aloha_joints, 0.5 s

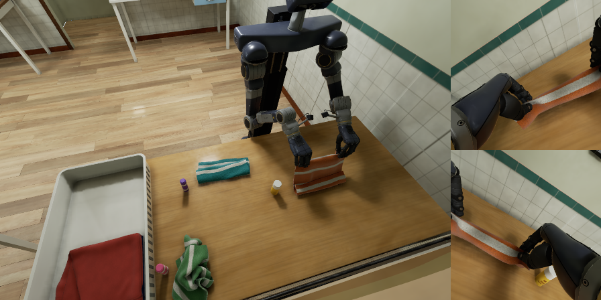R joints -5 19 -9 113 -1 -75 16, 538 -96 949, 33 17 -93, 94 1 34, 3, tips 19 36 124, 22 54 127, 5 56 126, -13 48 122, -28 49 109. L joints 34 34 -62 112 6 -75 42, 539 86 950, 33 -17 -93, -94 0 -33, 4, tips 14 -36 124, 21 -55 127, 4 -54 128, -13 -48 122, -27 -49 109. Torso joints 554. Base. Camera 931 -574 1733, -58 15 -80, 26 97 -1
[0.595, 0.595, -1.075, 1.963, 0.097, -1.310, 0.727, 0.04, 0.014, -0.036, 0.124, 0.021, -0.055, 0.127, 0.004, -0.054, 0.128, -0.013, -0.048, 0.122, -0.027, -0.049, 0.109, -0.090, 0.334, -0.148, 1.977, -0.026, -1.305, 0.273, 0.04, 0.019, 0.036, 0.124, 0.022, 0.054, 0.127, 0.005, 0.056, 0.126, -0.013, 0.048, 0.122, -0.028, 0.049, 0.109, 0.554, 0.000, 0.000, 0.000]

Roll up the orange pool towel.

[0.656, 0.516, -1.153, 2.225, -0.076, -1.358, 0.724, 0.00, 0.019, -0.067, 0.110, 0.019, -0.031, 0.116, 0.005, -0.039, 0.120, -0.013, -0.047, 0.122, -0.027, -0.049, 0.109, -0.121, 0.235, -0.181, 2.240, -0.123, -1.293, 0.288, 0.00, 0.019, 0.067, 0.110, 0.019, 0.031, 0.116, 0.005, 0.045, 0.121, -0.013, 0.048, 0.122, -0.028, 0.049, 0.109, 0.554, 0.000, 0.000, 0.000]
